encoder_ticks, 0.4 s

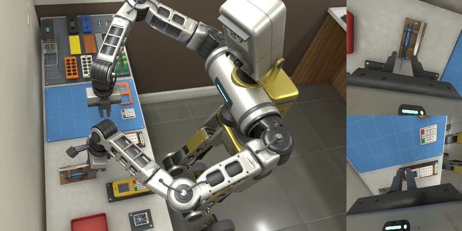R joints 111 36 -115 98 -74 76 -29, 461 -158 108, 0 0 -100, -100 9 0, 13. L joints 75 10 -77 74 -120 87 -124, 549 10 46, 27 -3 -96, -9 -100 0, 40. Torso joints 348. Base. Camera 572 534 1006, -30 -54 -78, -93 34 12
3311,2455,742,3160,1201,2914,1723,13,2900,2165,1176,2887,682,3035,633,40,348,0,0,2048

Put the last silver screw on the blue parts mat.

3290,2415,741,3144,1194,2895,1748,13,2869,2262,1155,3254,571,3123,871,40,347,0,0,2048
